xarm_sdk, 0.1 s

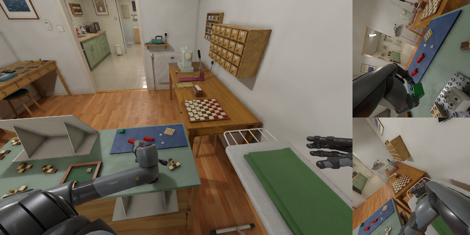R 506 -163 397, -2 88 -47, 96 -11 -25, 96, tips 17 -13 122, 29 106 124, 6 107 125, -18 107 121. L 409 426 111, -19 46 -87, -81 -57 -12, 14, tips 17 -25 123, 25 -65 124, 6 -45 63, -14 -43 57. Camera 126 43 682, 69 39 -60, 49 -87 0
right.set_servo_cartesian([506.0, -162.7, 396.7, -152.3, -57.6, 59.7])
right.set_gripper_position(850)
right.move_thumb(16.8, -12.7, 121.9)
right.move_index(29.1, 105.9, 123.5)
right.move_middle(5.6, 107.0, 124.6)
right.move_ring(-18.0, 106.8, 121.1)
left.set_servo_cartesian([408.7, 425.9, 110.6, -172.2, 28.8, -51.3])
left.set_gripper_position(123)
left.move_thumb(17.3, -24.7, 123.2)
left.move_index(25.2, -65.3, 124.3)
left.move_middle(5.6, -44.8, 63.3)
left.move_ring(-13.5, -42.6, 56.5)

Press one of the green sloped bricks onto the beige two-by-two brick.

right.set_servo_cartesian([506.0, -162.4, 396.7, -152.3, -57.6, 59.7])
left.set_servo_cartesian([384.0, 426.2, 100.7, -172.7, 28.9, -42.6])
left.set_gripper_position(5)
left.move_thumb(22.8, -54.6, 112.2)
left.move_index(23.2, -36.2, 111.3)
left.move_middle(5.6, -44.9, 63.3)
left.move_ring(-13.4, -42.2, 56.9)
